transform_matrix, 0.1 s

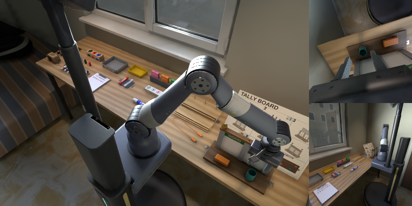R 241 -470 982, 0 0 -100, 1 100 0, 53. Base. Camera -342 -417 1792, 54 45 -71, 61 -79 -4
matrix: -1.000 0.010 0.001 0.241 0.010 1.000 -0.002 -0.470 -0.001 -0.002 -1.000 0.982; gripper: 0.053
base: 0.000 0.000 0.000

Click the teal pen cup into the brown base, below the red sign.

done
